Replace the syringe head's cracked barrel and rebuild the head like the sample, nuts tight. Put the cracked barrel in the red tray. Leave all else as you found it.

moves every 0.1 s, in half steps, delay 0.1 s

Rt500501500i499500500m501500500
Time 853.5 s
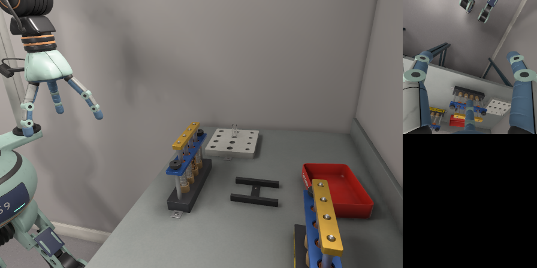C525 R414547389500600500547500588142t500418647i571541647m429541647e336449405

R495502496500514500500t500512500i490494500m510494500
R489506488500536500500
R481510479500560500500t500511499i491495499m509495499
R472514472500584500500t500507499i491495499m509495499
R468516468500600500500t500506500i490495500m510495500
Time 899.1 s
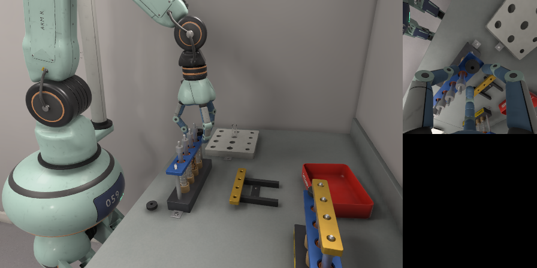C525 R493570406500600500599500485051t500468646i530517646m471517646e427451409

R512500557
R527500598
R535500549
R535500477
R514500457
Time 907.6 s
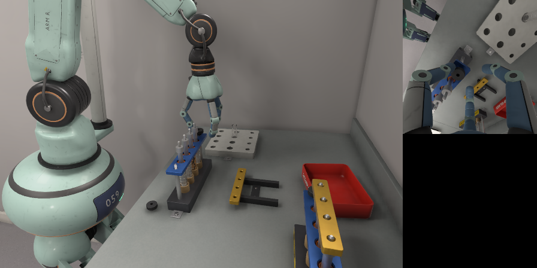C525 R497570411500600500599500484056t500460648i530517646m471517646e430452409

R479504484t500509498
R461500504t500509498
R484496544t500503500
R522494570t500499500
R537496532t500497501
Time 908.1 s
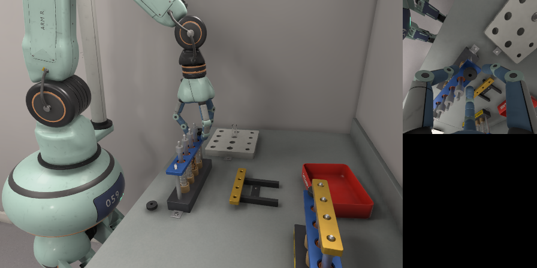C525 R493570412500600500599500485050t500469646i530517646m471517646e427451409

R528500477
R509500460
R494504469
R497506471t500505499
R501506474t500507499
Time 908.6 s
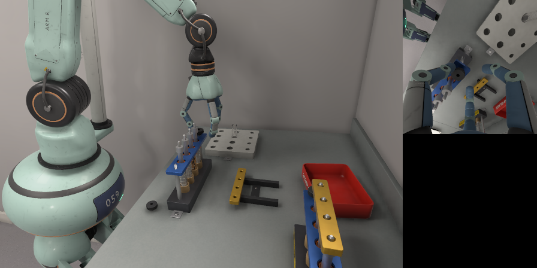C525 R497570411500600500599500484056t500461647i530517646m471517646e430452409

R479504484t500508498
R459502505t500509498
R485496546t500503499
R522492570t500499500
R536496530t500497501
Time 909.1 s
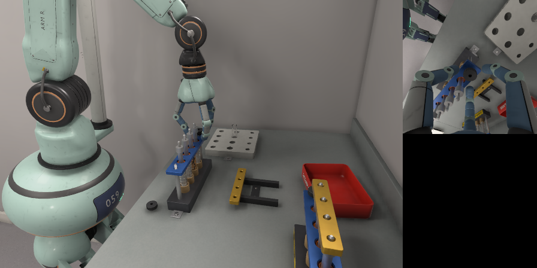C525 R493570412500600500599500485050t500469646i530517646m471517646e427451410

R528500477
R509502460
R494504469
R497504471t500505499
R501506474t500507499
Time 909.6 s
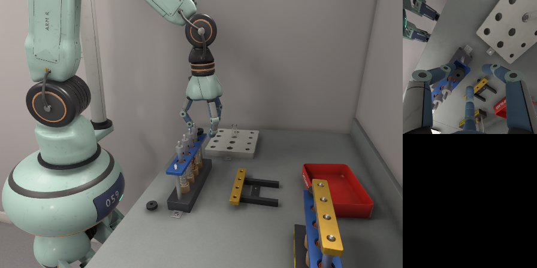C525 R497570411500600500599500484056t500461647i530517646m471517646e430452409

R487504478t500508498
R469502483t500508498
R473500490t500504499
Rt500499500
Rt500498501
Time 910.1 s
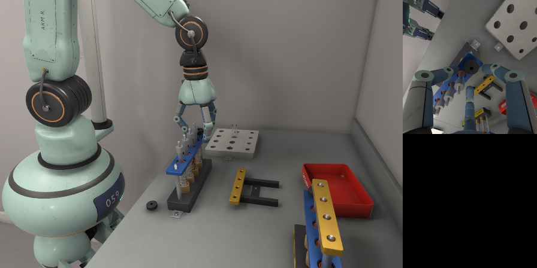C525 R493570406500600500599500485050t500469645i530517646m471517646e427451409

Rt500497501
Rt500503501i496498500m503498501
R498500508
R497498515t500505500i496498500m504498500
R497498518t500505500i496498500m505497500
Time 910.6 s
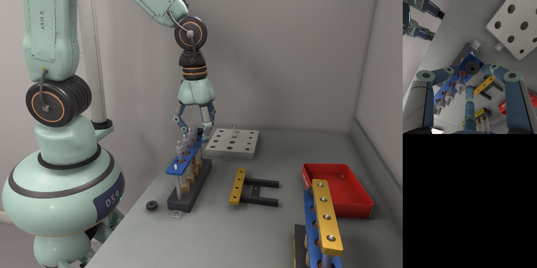C525 R493570406500600500599500485047t500469647i527516646m472516647e427451409

R496498516t500505500i496498500m505497500
R496498514t500505500i496498500m505497500
R498498513t500505500i496497500m505497500
R499498510t500505500i496497500m505497500
Rt500505500i496497500m505497500
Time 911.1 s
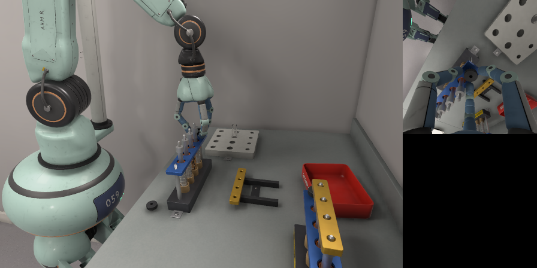C525 R492570411500600500599500485033t500477647i522513646m479512647e425451409

Rt500505500i496498500m505497500
Rt500505500i496498500m505497500
Rt500501500i496498500m501500500
R501500502500496500500t500503498i496498498m505497497
R501502502500490500500t500509495i489494494m512493493
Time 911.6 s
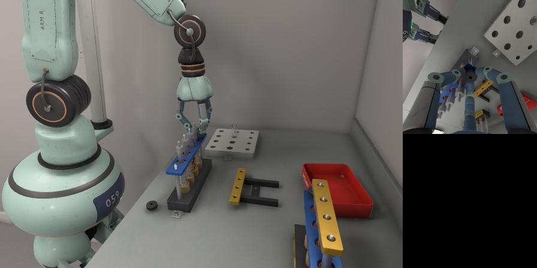C525 R492569411500600500599500485023t500482647i518510647m483510648e425451409

R500500500500484500500t500512494i487492492m516491491
R500498500500482500500t500511495i488493494m515492492
R500498500500482500500
R500496500500488500500
R500494500500494500500
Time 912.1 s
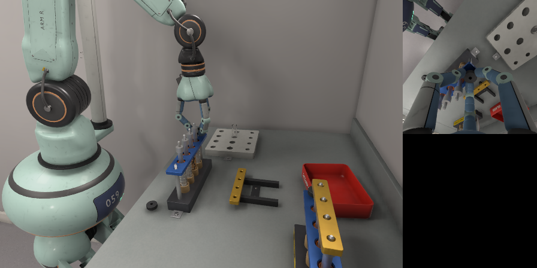C525 R492569411500600500600500499020t500483646i516509646m484509646e425451409

R500492500
R503488501500502500500
R517478502500520500500
R534474503500540500500
R550490503500560500500
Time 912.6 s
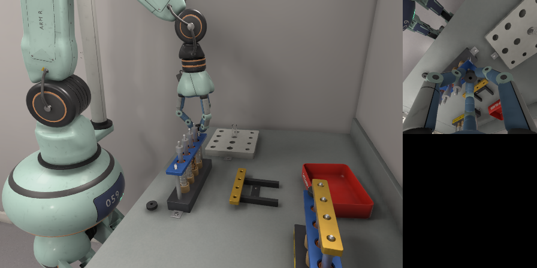C525 R493566412500600500600500495020t500483646i517509646m484509646e424450409

R559516505500572500500t500511495i487493493m515491492
R554554506500566500500t500512495i485492492m517490491
R544588504500554500500t500514494i483491491m519489490
R531606501500538500500t500514493i483490490m520489489
R516608500499522498500
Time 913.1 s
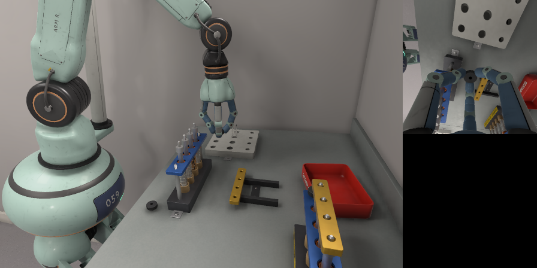C525 R507575413499600500581500441020t500483646i516509646m484509646e441456410

R507588500501510497500t500514493
R500566500
R499540498
R500522500t500512495i485492492m517490491
R500512500t500509496i488494494m514492493
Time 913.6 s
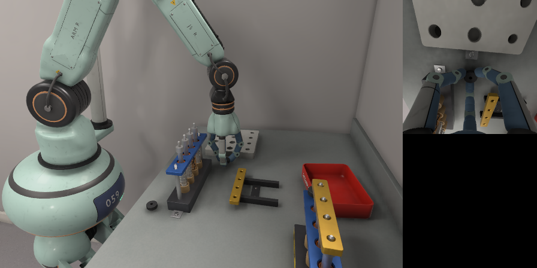C525 R509596413500600500574500433020t500483646i517509646m484509647e456465410

R498508501
R500504500
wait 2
Rt500508496i490495495m511493494
R500500500t500503499i496498499m504498499
Rt500499500i501501500m499501500
Rt500497500i503502500m497502500
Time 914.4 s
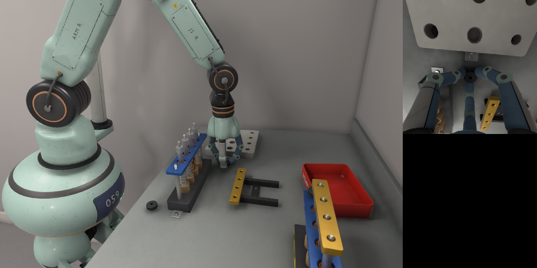C525 R509598413500600500574500433022t500482646i517510646m484509647e458465410

Rt500495500i504502500m496502500
Rt500482500i515509500m485509499
Rt500477500i519511500m480511499
Ri515509500m482511499
Rm491506500
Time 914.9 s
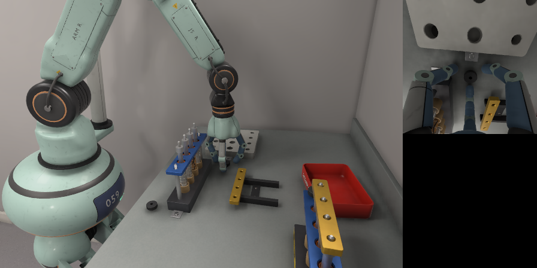C525 R509598413500600500574500433059t500462647i533519647m468518646e458465410

Rm497502500
R500498500
R500486500
R500472500
R499450498
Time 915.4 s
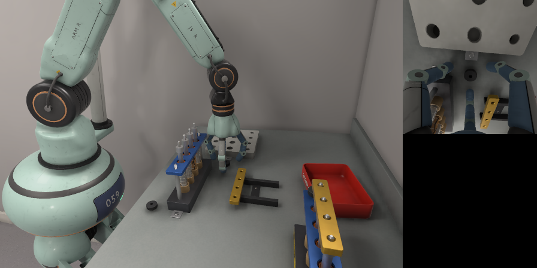C525 R509596413500600500574500433070t500457646i537521646m463522646e457465410

R496430498
R493408492500496500500
R488394486500492500500
R481392479498488501500
R474394471499484503500
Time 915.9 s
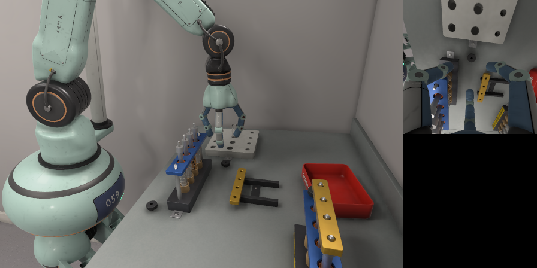C525 R507573411501600500577499436071t500457646i537521646m463522646e442456410

R466404462501480502500
R459412452500476500500
R452442449498472501500
R451476447499470503500
R458516451499474503500
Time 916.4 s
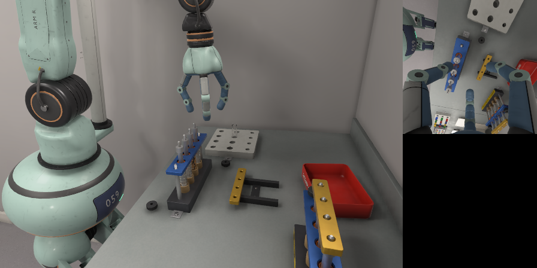C525 R496551399501600500589499455071t500457646i537522646m463522646e420450409

R464552458498478501500
R474580471500484500500
R483592482500490500500
R492580491
R495558496498498501500
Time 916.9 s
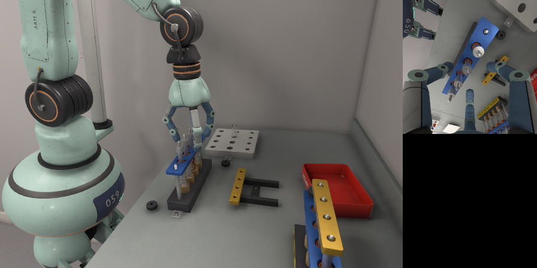C525 R489568390500600501595500470071t500457646i537522646m463522646e423450408

R497530499
hold
hold
hold
Rt500509500i484491500m516491500
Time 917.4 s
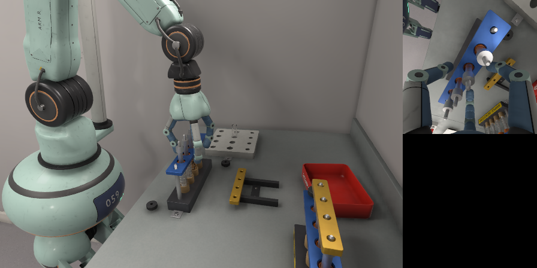C525 R488574390500600500596500471071t500457646i537522646m463522646e428452407

hold
Rt500508500m514492500
Rt500505500
Rt500507500i495496500m505496500
Rt500510499i494494499m506495499
Rt500512498i493493499m506493499
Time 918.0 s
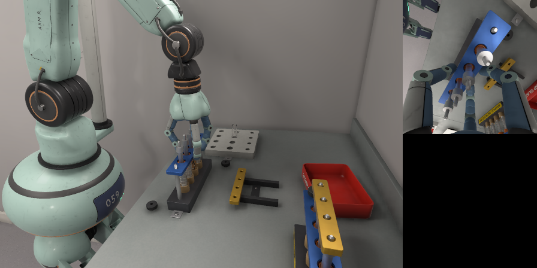C525 R488574390500600500596500471044t500464647i523514647m477514647e428451407

Rt500513496i493491497m506492497
Rt500514494i494490496m505490496
Rt500516493i495489495m504489495
hold
hold
R500496500
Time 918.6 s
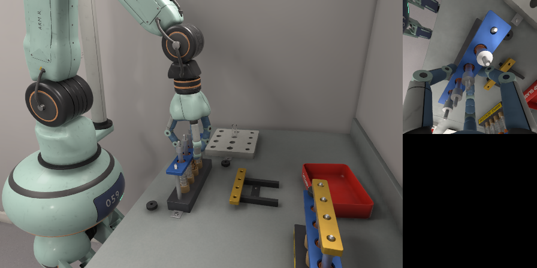C525 R488574390500600500596500471040t500464646i520513647m480513646e428452407

R500490500
R500484500
R500480500
R500478500
R500482500
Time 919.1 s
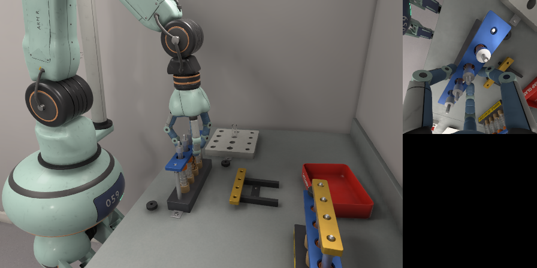C525 R488571390500600500596500471040t500464646i520513646m479513646e426451407

R500490500
hold
hold
R500498500501500502500
R500494500504498502500
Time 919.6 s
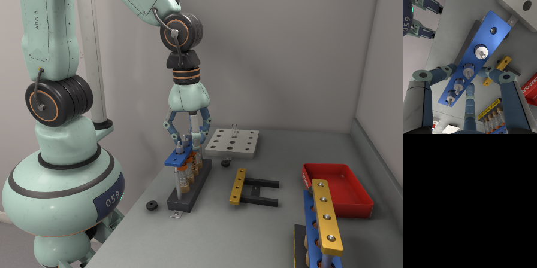C525 R488569390500600500596500471040t500464646i520513646m479513646e424451407

R500490500
R500486500
R500480500
R500474500
R500472500
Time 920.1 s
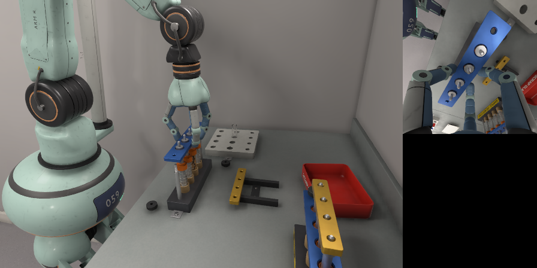C525 R488565390499600502596502471040t500464646i520513646m479513646e423450408

R500472500
R500474500
R502476499
R508468498
R516462495
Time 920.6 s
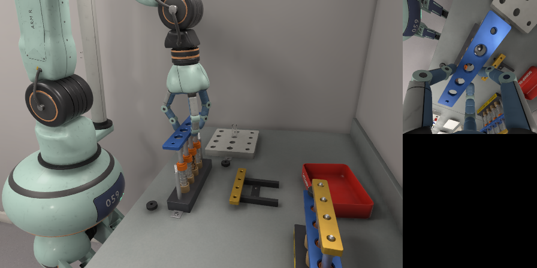C525 R489558390499600501596502471040t500464646i520513646m479513646e418449409

R535478489
R556502481
R574534476
R582558473
R584572474
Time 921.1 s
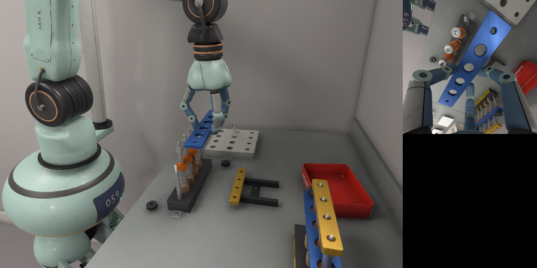C525 R503558385498600502596502471040t500464646i520513646m479513646e428452406

R581576476
R577582476
R574584476
R570584478
R562578480
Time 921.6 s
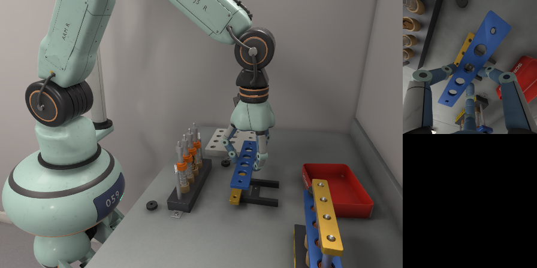C525 R524580379498600502596503471040t500464646i520513646m479513646e455465399

R549564485
R532548491
R516532495
R503518498
R500510500
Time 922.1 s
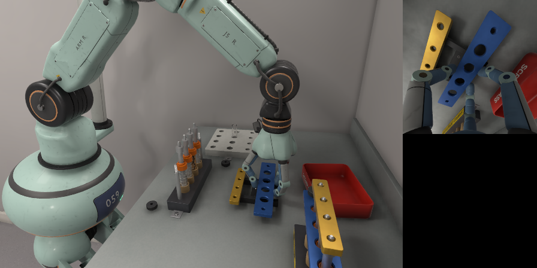C525 R534594376498600502596502471040t500464646i520513646m479513646e469478395

R498508501
hold
hold
hold
Rt500490500i503499501m498500502
Rt500485499i505499501m497500502
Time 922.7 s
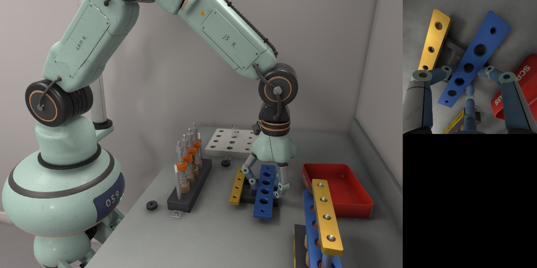C525 R534595376499600501596502471040t500464646i520513646m480512646e470478394

Rt500482499i506499502m497500503
Rt500493500i504500501m499500501
Rt500505501i503500501m500500499
Rt500510501i502501500m501500498
Rt500508500i501502500m501500498
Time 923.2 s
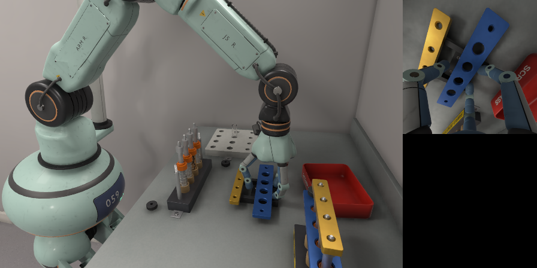C525 R534596376499600501596502471050t500452646i522512647m478512647e470478394

Ri500502500
Rt500502500i499502500m500500501
Ri499502500m500500501
Ri499501500
Ri500499500
R502500499
R503498498
R503496498i500499500
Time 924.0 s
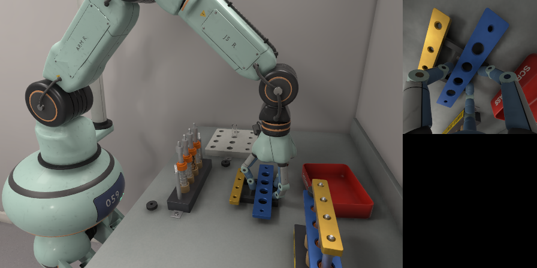C525 R534596376499600502596502471045t500458646i521513647m479512647e470478394

R502490499t500501500
R500486500
R500482500
R500484500
R500490500t500499500
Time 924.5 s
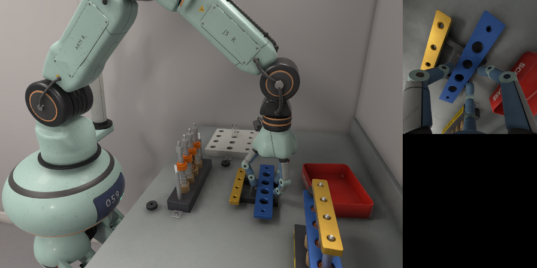C525 R534592376499600501596502471044t500459646i521512647m479512647e469477395

hold
Rt500498500
hold
R498498501t500506500i498499500m502499500
R489482504t500512500
R474462511t500512500
R455440519t500512500i499499500
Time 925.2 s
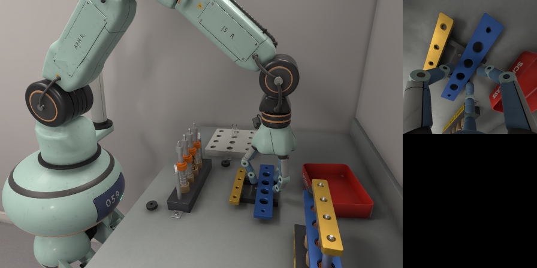C525 R533590376499600501596502471040t500463646i520512647m480512647e467475395

R442422524t500506500m501499499
R435416528498500501500t500510496i485491493m514492493
R429414529t500504500i499500500m501500500
R426416531500500500500t500511497i487493494m513493494
R423420531t500521490i478487484m523487484
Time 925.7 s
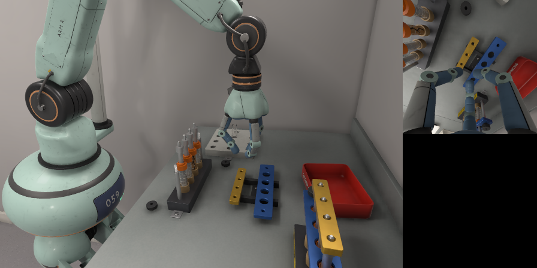C525 R517570383499600500596501471017t500478644i512507644m488507644e447460401

R420426533t500499501i506503502m494503502
R416436535t500492504i513508506
R421460534
R429490529500502500500
R446528522
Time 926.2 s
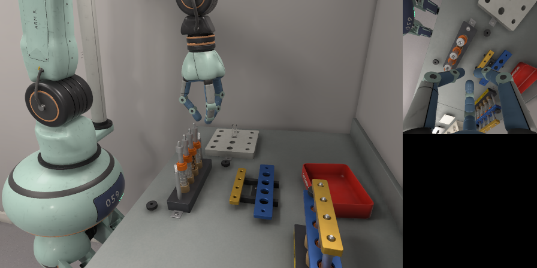C525 R496552392500600500596500471023t500479646i517509646m484509645e420450409

R462556515
R482562508
R493552504
R498530501
hold
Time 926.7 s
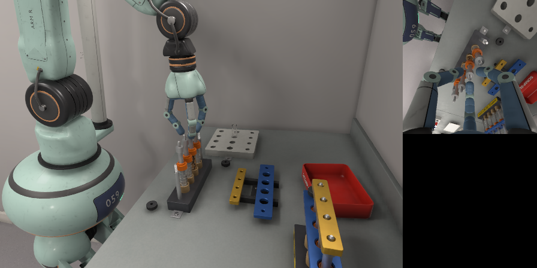C525 R487564395500600500596500471027t500478646i519511646m481510646e418449409

hold
hold
R500500500t500504500i496498500m503498500
hold
Rt500504500i496498500m504498500
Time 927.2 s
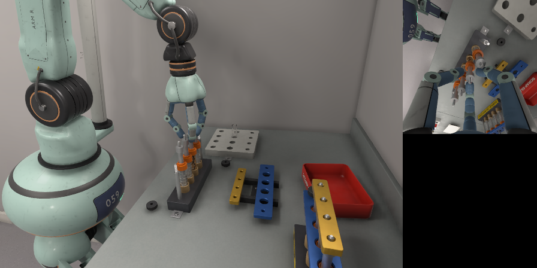C525 R487565395500600500596500471024t500480646i518510647m482510646e419449409

Rt500504500i496498500m504498500
Rt500504500i496498500m504498500
Rt500504500i496497500m504498500
Rt500504500i496497500m504498500
Rt500504498i495497497m505497497
Rt500508495i488493493m511494493
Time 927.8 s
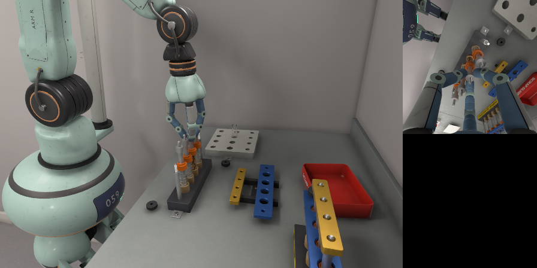C525 R487565395500600500596500471013t500486647i513507647m487507647e419449409

Rt500512493i484490489m516491489
R500498500i484491490m515491491
R500484500
R500466500i485492491m514492492
R500444500
R500428500
R500420500
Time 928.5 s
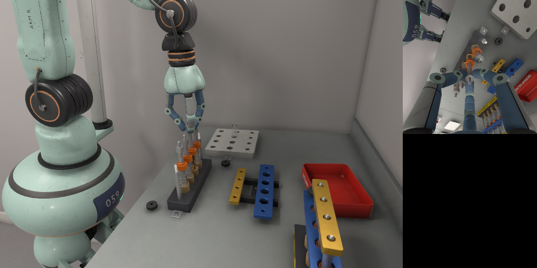C525 R487558395500600500596500471012t500486646i512507646m488506646e415449410

R507428500
R543466507
R582506517
R597536536
R597546555
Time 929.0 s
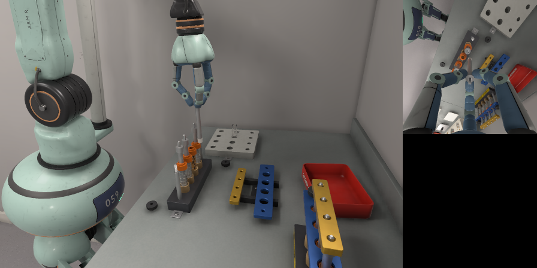C525 R495546397500600500596500471012t500486646i512507646m488506646e417449409

R589552571
R582554577499498498500
R577554580
R571552579
R554544566
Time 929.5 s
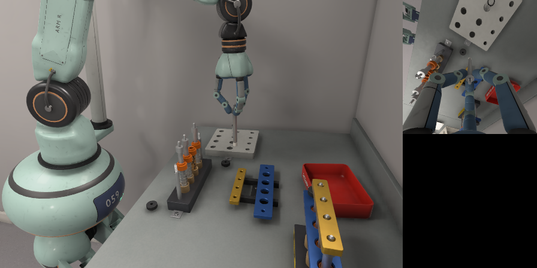C525 R519559415499600499596500471012t500486646i512507646m488506646e442457411

R537532548
R518516527
R504504507502500499500
hold
hold
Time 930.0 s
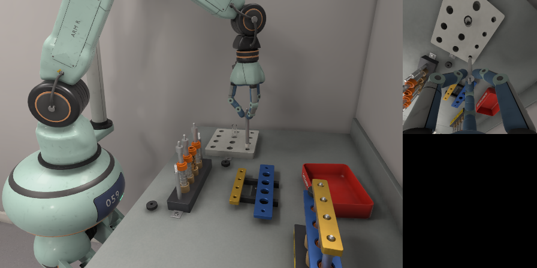C525 R528566426500600500596500471012t500486646i512507646m488506646e452462415

R503504501502500499500
R503508501504500500500i486490491
R502510499
R502510499
R500514500
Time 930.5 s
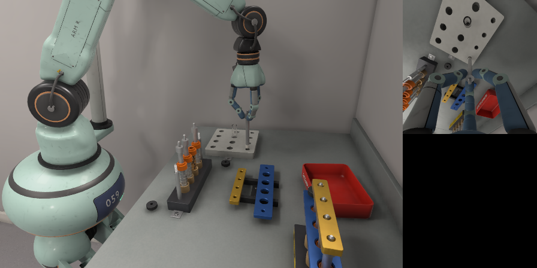C525 R528568426500600502596501471012t500486646i512507646m488507646e453462414

R500516500
R500518500
R500518500
R500514500
R500508500
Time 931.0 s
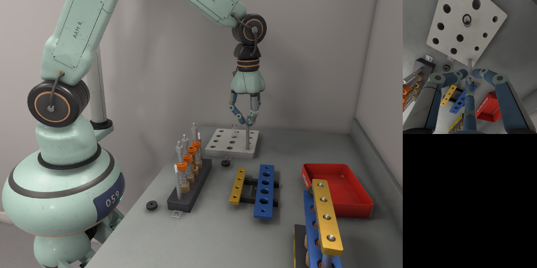C525 R528572426500600502596501471012t500486646i512507646m488507646e455464415

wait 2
Rt500509496i489493493m511494494
Rt500503499i496498498m504498498
Rt500499500i501500500m499500500
Rt500497500i503501500m497502500
Rt500495500i504502500m496502500
Rt500484500i515509500m486508500
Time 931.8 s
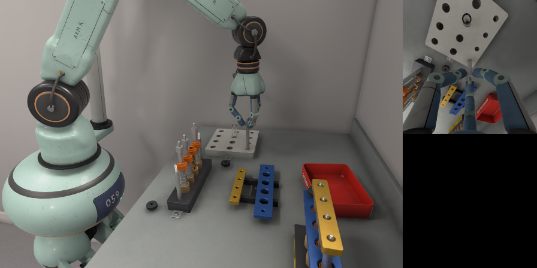C525 R528573426500600502596500471016t500484646i514508646m486508646e455464415

Ri513508500
Rt500490500i509506500m491506500
hold
hold
R500494500
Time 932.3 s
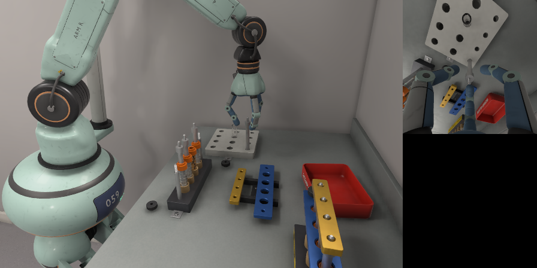C525 R528573426500600502596500471045t500469646i527515646m474515646e456464415

R500468500
R498440497
R486432487
R470436476
R449442460
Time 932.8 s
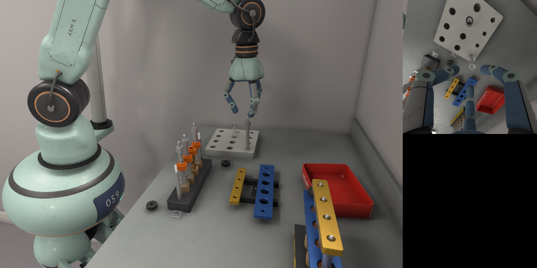C525 R526561425500600502596500471046t500469646i527516646m474515646e450461414

R431448445498500501500
R421462439
R417474437
R415494434
R417514433498500501500
